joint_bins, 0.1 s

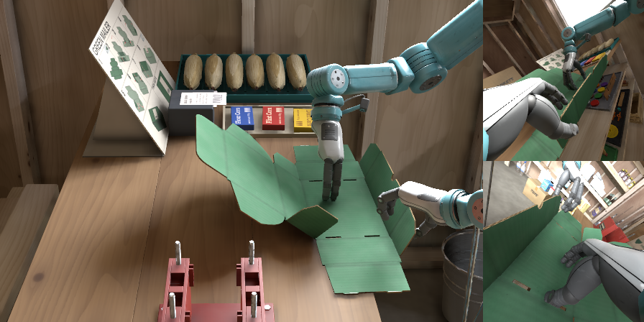R joints 40 17 -39 82 63 -76 -53, 470 -58 17, 1 1 -100, 7 100 1, 66, tips 17 5 124, 21 85 125, 4 86 125. L joints 6 57 -41 126 30 -21 24, 360 131 51, 19 -41 -89, -73 55 -41, 44, tips 15 -17 125, 21 -76 125, 4 -76 125. Torso joints 354. Base. Camera 668 1201 772, -1 -88 -48, -100 1 0

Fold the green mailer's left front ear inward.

128 128 128 128 128 128 128 168 128 128 128 128 128 128 128 128 128 127 130 127 124 132 131 130 118 128 128 128 128 128 128 128 128 128 128 128 128 128
